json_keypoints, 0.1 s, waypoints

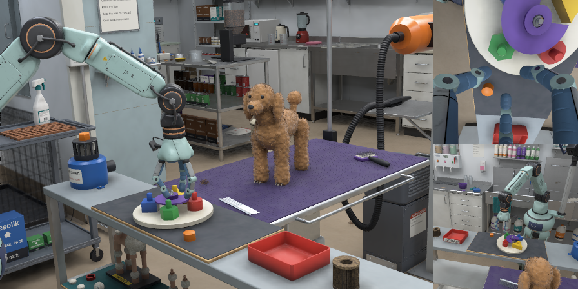R 527 -157 110, 0 0 -100, 99 -13 0, 47, tips 0 -32 147, 27 16 146, -28 16 147. Base. Camera 40 -1560 597, 39 89 -24, 91 -41 -5
{"arm": {"points": [526.7, -156.8, 230.2, 493.3, -152.8, 110.2, 560.1, -161.8, 110.2], "thumb": [0.0, -31.7, 146.7], "index": [27.1, 15.6, 146.4], "middle": [-27.7, 16.2, 146.9]}, "base": [0.0, 0.0, 0.000]}

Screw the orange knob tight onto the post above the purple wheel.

{"arm": {"points": [519.4, -212.1, 226.5, 489.1, -226.8, 106.5, 550.2, -197.8, 106.6], "thumb": [0.0, -31.8, 146.7], "index": [27.6, 16.0, 146.4], "middle": [-27.8, 16.4, 146.9]}, "base": [-0.1, 0.0, 0.000]}
